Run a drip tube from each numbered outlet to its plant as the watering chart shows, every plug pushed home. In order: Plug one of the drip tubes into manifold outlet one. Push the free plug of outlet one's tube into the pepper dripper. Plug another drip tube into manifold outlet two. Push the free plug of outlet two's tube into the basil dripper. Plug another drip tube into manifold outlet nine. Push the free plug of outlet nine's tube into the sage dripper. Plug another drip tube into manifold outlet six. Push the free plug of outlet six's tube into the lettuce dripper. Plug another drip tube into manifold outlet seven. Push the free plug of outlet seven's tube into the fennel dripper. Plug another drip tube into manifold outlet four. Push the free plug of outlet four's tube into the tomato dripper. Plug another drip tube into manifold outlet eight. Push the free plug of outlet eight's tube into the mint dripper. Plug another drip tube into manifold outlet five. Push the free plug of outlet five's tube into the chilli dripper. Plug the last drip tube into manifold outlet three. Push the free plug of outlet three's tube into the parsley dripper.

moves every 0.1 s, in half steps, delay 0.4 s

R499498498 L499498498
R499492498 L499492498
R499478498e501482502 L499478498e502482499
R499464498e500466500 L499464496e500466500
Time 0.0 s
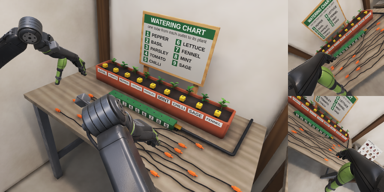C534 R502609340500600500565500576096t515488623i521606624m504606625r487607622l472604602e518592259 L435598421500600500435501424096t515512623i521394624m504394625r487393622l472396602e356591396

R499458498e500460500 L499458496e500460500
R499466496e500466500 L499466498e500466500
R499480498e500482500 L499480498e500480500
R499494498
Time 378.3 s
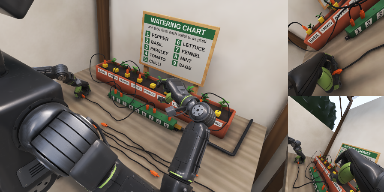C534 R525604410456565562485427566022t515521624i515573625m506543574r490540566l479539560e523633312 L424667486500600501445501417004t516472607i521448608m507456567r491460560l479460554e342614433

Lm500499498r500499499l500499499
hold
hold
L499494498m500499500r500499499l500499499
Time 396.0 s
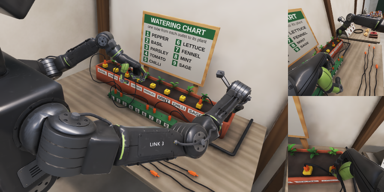C534 R600631427474592531584505554001t515535624i517556625m507545562r490543556l478542551e539598345 L498609434515590459403504474026t516482607i516425608m507456574r490459566l479461560e402606447

R496494500t503527489i504474488
R497492499t503525490i504476489
hold
Rt503524491i504477490
Rt503523491i504478490
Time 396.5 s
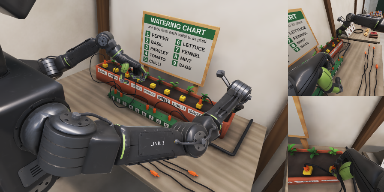C534 R600631427474592531584505554001t515535624i516556626m507545562r490543556l478542551e539598345 L498609434515590459403504474026t516482607i516425608m507456574r490459566l479461560e402606447

Rt503523492
Ri504478491
Rt503522492i504479491
R495494498t502514495i502487495m500500502r500499502l500499501
R494496496t501498499i500503499m500499507r500498506l501498506
R494496496t501487500i499514500m500499510r500499506l501498505
R494494496t501485500i499516499r500498508l501499507
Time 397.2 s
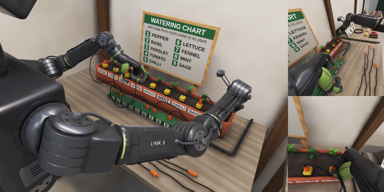C534 R600631427474592531584506554001t514535625i516557626m507545562r490543556l478542551e539598345 L498609434515590459403504474026t516482607i516425608m507456574r490459566l479461560e402606447

R496488495t500485500i499515500m499500505r500499505
R498480494t500490500i499506500
R500460494t500494499i500501500m500500502l500500501
R501440491m500500501r500500501
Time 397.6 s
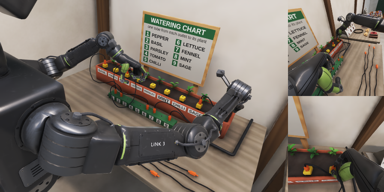C534 R600631426475592531584505554015t515526624i516568626m507544571r490541562l479539556e540599344 L498609434515590459403504474026t516482607i516425608m507456574r490459566l479461560e402606447

R502424489
R503418486497500497500t500503500i500499500
R506418476489500494500t500504501
R510420466483500489500t500504501
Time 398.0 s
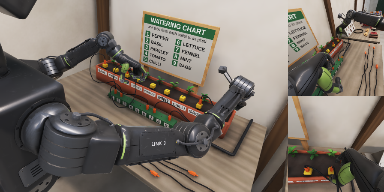C534 R601623425474592531584505554027t515516624i515574625m506543574r490540566l479539559e541595343 L498609434515590459403504474026t516482607i516425608m507456574r490459566l479461560e402606447

R516424457477500485500t500503501
R516432453474500482500
R514444458477500485500t500501500
R510458466483500489500
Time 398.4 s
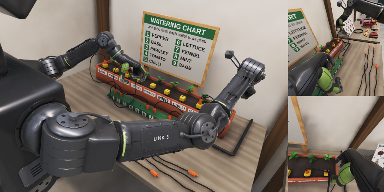C534 R603606420479595524584505553024t515519624i515573625m506543574r490540566l479539559e543586344 L498609434515590459403504474026t516482607i516425608m507456574r490459566l479461560e402606447

R504476481489500494500
hold
hold
hold
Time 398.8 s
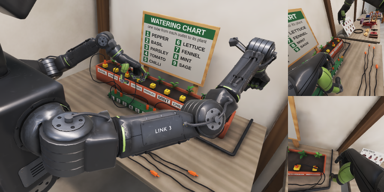C534 R607594411489599509585505552023t515521625i515573625m506543574r490540566l479539559e544576344 L498609434515590459403504474026t516482607i516425608m507456574r490459566l479461560e402606447

hold
hold
hold
hold
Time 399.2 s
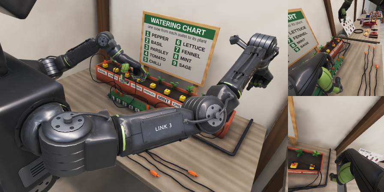C534 R608593410490599506585505552023t515521624i515573625m506543574r490540566l479539559e544575344 L498609434515590459403504474026t516482607i516425608m507456574r490459566l479461560e402606447

hold
hold
B499500500
B494500500
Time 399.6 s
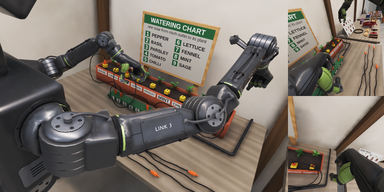C534 R608593410490599506585505552023t515521624i515573625m506543574r490540566l479539559e544575344 L498609434515590459403504474026t516482607i516425608m507456574r490459566l479461560e402606447

B487499500
B486499500
hold
hold
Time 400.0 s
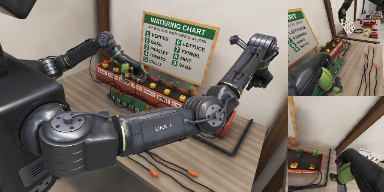C534 R608594410490599506585506552023t515521624i515573625m506543574r490540566l479539559e543575343 L498609434515590459403504474026t516482607i516425608m507456574r490459566l479461560e402606446

hold
hold
hold
hold
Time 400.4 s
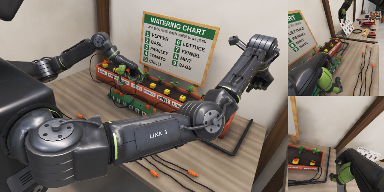C534 R605592405490599507585505552023t515521624i515573625m506543574r490540566l479539559e541575340 L495609429515590459403505474026t516482607i516425608m507456574r490459566l479461560e400606443

hold
hold
hold
hold
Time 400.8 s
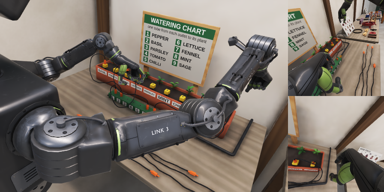C534 R606593406490599506585505552023t515521624i515573625m506543574r490540566l479539559e541575340 L496609431515590459403504474026t516482607i516425608m507456574r490459566l479461560e400606443

R477500502506492500500 L473502508503492503500
R455500505512484498500 L445506517507484506500
R434504506516478498500 L420510527510476509500
R421504512521472498500 L407512532513470512500
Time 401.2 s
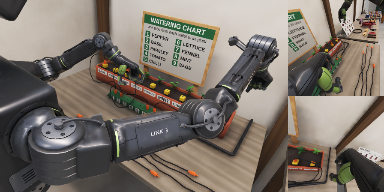C534 R605593406490599506585505552023t515521624i515573625m506543574r490540566l479539559e541575340 L496609431515590459403504474026t516482607i516425608m507456574r490459566l479461560e400606443

R415506514523470498500 L401518532514468514500
R415508514523468498500 L403526527514468514500
R417508513523468498500 L408540517514468514500
R417508513523468498500 L412550504514468514500
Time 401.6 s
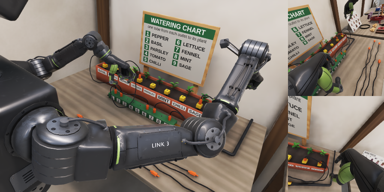C534 R593595409490598517576497565023t515521624i515573625m506543574r490540566l479539559e543588332 L480612436515594469409501458026t516482607i516425608m507456574r490459566l479461560e386607445

R417508513523468498500 L413558497515468516500
R418508515521468498500 L412562496515468516500
R418508515522468500500 L414564493514468514500
R418508515523468499500 L417566491514468514500
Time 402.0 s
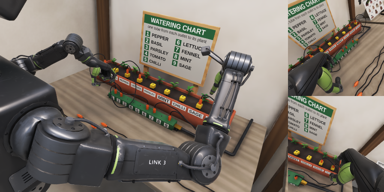C534 R575597413487594530558482580023t515521624i515573625m506543574r490540566l479539559e541601324 L460620441512598482422498437026t516482607i516425608m507456574r490459566l479461560e368608444

R420508514523468498500 L425568490513472512500
R420510514523468498500 L437570488510478509500
R420510514523468498500 L455572483505488507500
R420508514523470498500 L472570479501494504500
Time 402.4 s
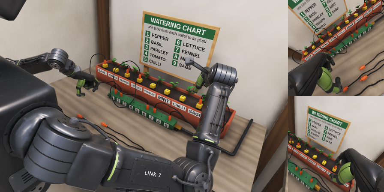C534 R557599417480589542537468587023t515521624i515573625m506543574r490540566l479539559e537611320 L441635440505600495441499420026t516482607i516425608m507456574r490459566l479461560e353610439

R420508516523470498500 L485556482
R420510516523468498500 L492538490
R420508514523468498500 L496518495
R420508514523468498500 L499506498
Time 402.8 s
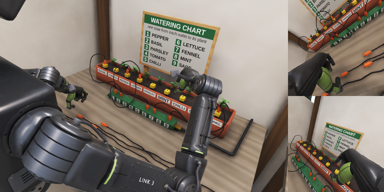C534 R539601420471581550516452586023t515521624i515573625m506543574r490540566l479539559e532620320 L431650437500600500450500413026t516482607i516425608m507456574r490459566l479461560e344614432

R420510516523470498500 L499500498
R422510515521470498500
R433506511518474497500
R447504508514480499500
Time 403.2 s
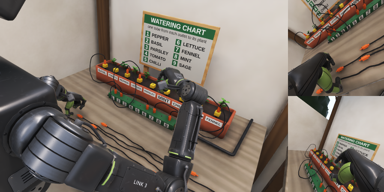C534 R521602424460573555494438578023t515521624i515573625m506543574r490540566l479539559e525628323 L430656436500600500450500413026t516482607i516425608m507456574r490459566l479461560e343616430

R467504504509486501500
R484502502504492500500
R496498500502498499500
hold
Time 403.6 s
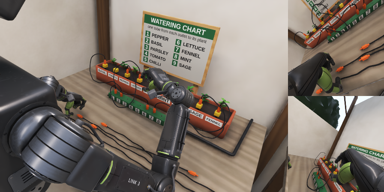C534 R506604428450566556479428566023t515521624i515573625m506543574r490540566l479539559e519632327 L430656436500600500450500413026t516482607i516425608m507456574r490459566l479461560e343616430

hold
hold
hold
hold
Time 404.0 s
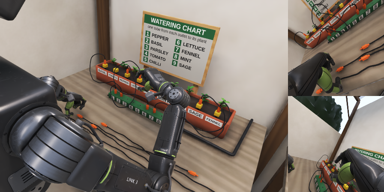C534 R504604428449565556477427564023t515521624i515573625m506543574r490540566l479539559e518633328 L430656436500600500450500413026t516482607i516425608m507456574r490459566l479461560e343616430

R500500496 L501498497
R502500495
L501498497
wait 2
L502508506t500495500i500505500
L503520514502502499500
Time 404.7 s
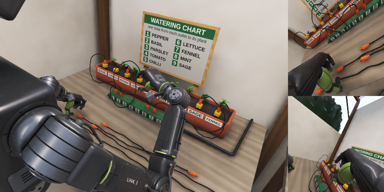C534 R504605428449565556477427564023t515521624i515573625m506543574r490540566l479539559e518633328 L430656436500600500450500413026t516482607i516425608m507456574r490459566l479461560e343616430

L502530516502504499500i500505500
L500534517500504500500i501505500e496494500
L501532513500504500500i501505500
L500526506t501498500i501505500
L500520500500502500500t501497500i501505500
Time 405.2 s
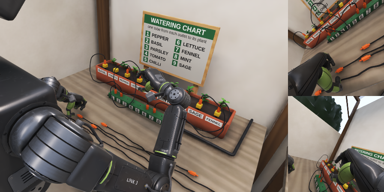C534 R504605428449565556477427564023t515521624i515573625m506543574r490540566l479539559e518633328 L431659438500600501449501414020t516478607i517429608m507456574r490459566l479461560e342616430

L502514499500502500500t501496500i500505500
Lt500496500i500505500
L499502496t500496499i500505500
Lt501496499i501505500
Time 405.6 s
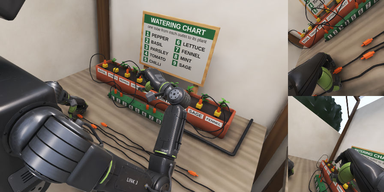C534 R504605428449565556477427564023t515521624i515573625m506543574r490540566l479539559e518633328 L431666441500600501447500415015t517476607i518434608m507456574r490459566l479461560e342616429

Lt501496500i501505500
Lt500496500i500504500
Lt500498500i500500501
Lt500496499i500503499m500500499r500500499l500500499
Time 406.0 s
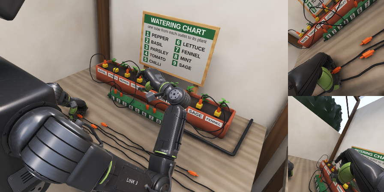C534 R504605428449565556477427564023t515521624i515573625m506543574r490540566l479539559e518633328 L431667441500600501446501416009t517472606i518440608m507456574r490459566l479461560e342616429

Lt501494497i501506497m500500497r500500497l500500497
Lt501492496i502508496l501500497
Lt501492496i502509496m500500497r500500497
Lm500500497r500500497l501499497
